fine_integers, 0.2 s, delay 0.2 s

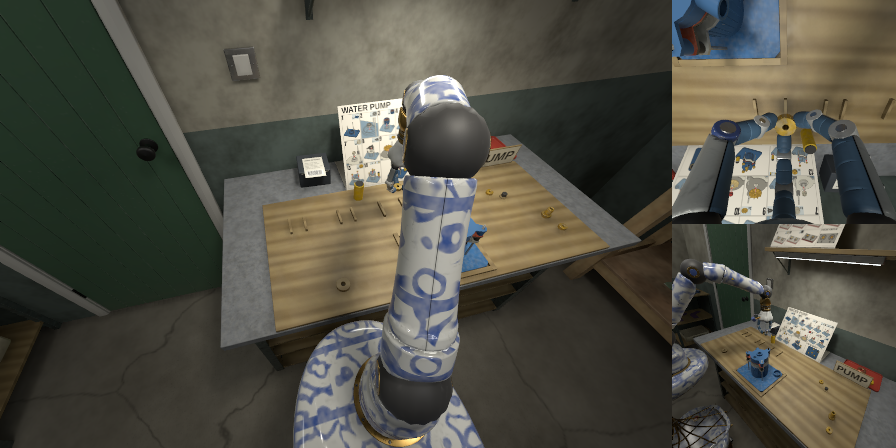R 530 -194 185, 1 0 -100, 52 85 0, 19, tips 0 -17 146, 17 11 146, -13 8 146. Base. Camera 15 131 704, 62 -17 -77, -26 -97 0
53012,-19409,18498,8509,30137,34,1872,0,-1686,14644,1721,1069,14649,-1285,765,14583,0,0,0

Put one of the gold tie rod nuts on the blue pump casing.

47025,-27672,20820,1674,31308,-147,398,0,-376,14011,86,-78,13713,57,3,13833,-18,17,2
